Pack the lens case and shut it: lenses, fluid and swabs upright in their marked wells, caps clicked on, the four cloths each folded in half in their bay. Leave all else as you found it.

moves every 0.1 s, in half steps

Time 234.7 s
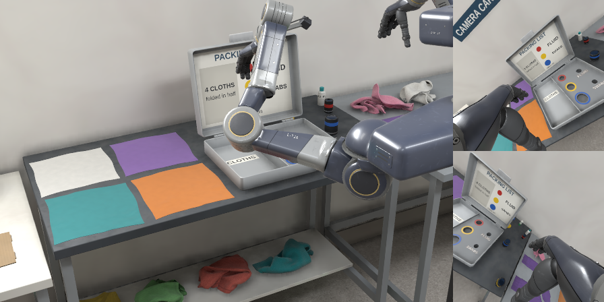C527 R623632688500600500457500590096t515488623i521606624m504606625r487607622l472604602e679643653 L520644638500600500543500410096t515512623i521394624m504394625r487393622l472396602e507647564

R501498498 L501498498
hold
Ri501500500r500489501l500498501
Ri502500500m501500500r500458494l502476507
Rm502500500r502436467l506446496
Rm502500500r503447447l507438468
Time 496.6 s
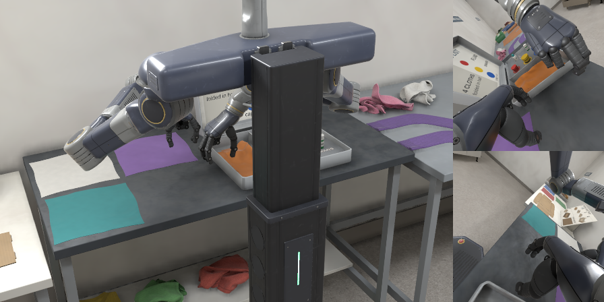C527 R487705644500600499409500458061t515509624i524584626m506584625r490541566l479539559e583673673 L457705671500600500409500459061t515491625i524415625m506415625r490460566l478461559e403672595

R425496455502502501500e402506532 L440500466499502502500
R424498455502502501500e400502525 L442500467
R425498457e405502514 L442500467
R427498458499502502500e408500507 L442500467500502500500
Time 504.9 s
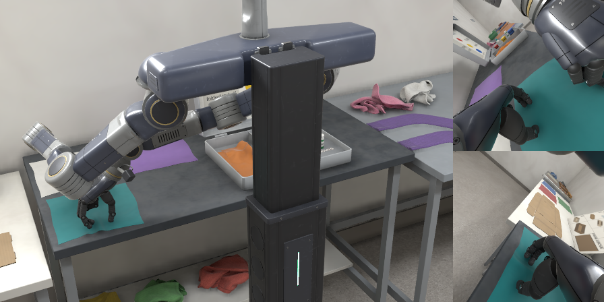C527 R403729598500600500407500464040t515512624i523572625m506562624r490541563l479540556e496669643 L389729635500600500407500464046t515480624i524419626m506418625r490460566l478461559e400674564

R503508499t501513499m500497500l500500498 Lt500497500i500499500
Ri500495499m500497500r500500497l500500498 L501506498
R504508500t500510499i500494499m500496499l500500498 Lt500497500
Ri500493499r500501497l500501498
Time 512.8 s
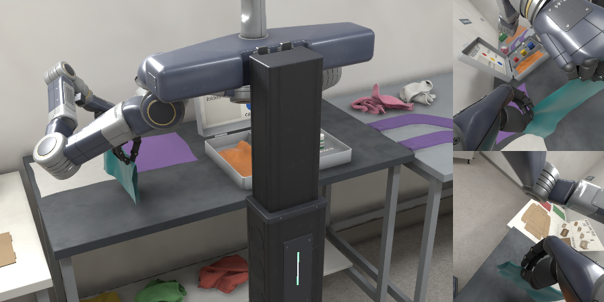C527 R427689613500600499410500457000t516534624i523550624m506547625r490543556l478542551e511661669 L409689649500600500409500458000t517449620i524438625m505439623r490457556l478458551e394664571

R537496520 L536494517e498496514
R538496518500498500500 L538496518502498501500
R538496518e531502520 L537496520502498501500
R534498517 L533496518
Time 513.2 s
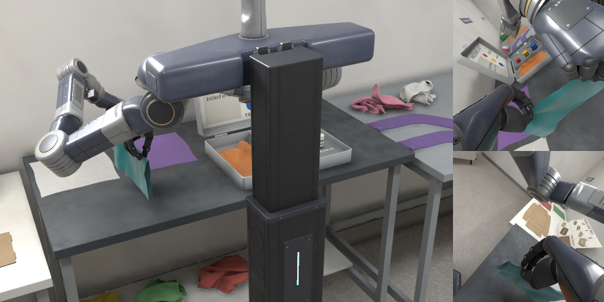C527 R435688618500600500410500456000t516534624i523550624m506547625r490543556l478542551e518662673 L416688653500600500410500456000t517449620i524438625m505439623r490457556l478458551e394663574

R529498514 L529498514
R522500509501498498500 L522500509
R513498505 L513498505500498500500
R506498500 L506498500
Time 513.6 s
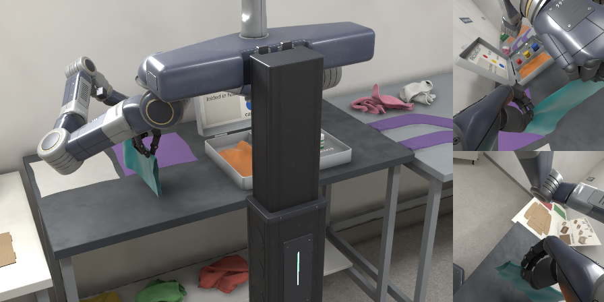C527 R439688621501600500410501455000t516534624i523550624m506547625r490543556l478542551e521663675 L421688656500600500410500456000t517449620i524438625m505439623r490457556l478458551e394664577

hold
hold
hold
hold
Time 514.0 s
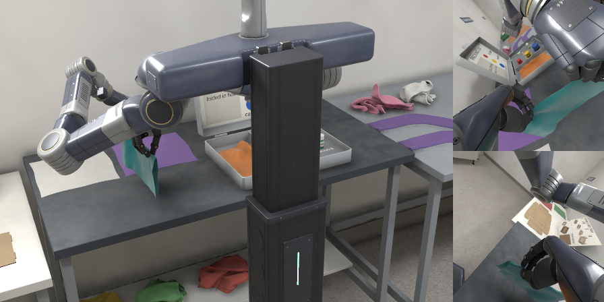C527 R439688621501600500410501455000t516534624i523550624m506547625r490543556l478542551e521663675 L421688656500600500410500455000t517449620i524438625m505439623r490457556l478458551e394664577

hold
hold
hold
hold
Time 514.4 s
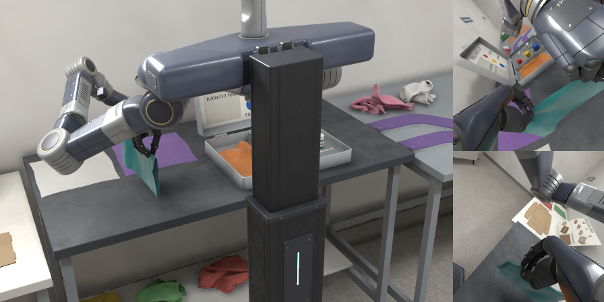C527 R439688621501600500410501455000t516534624i523550624m506547625r490543556l478542551e521663675 L421688656500600500410500455000t517449620i524438625m505439623r490457556l478458551e394664577

hold
hold
hold
hold
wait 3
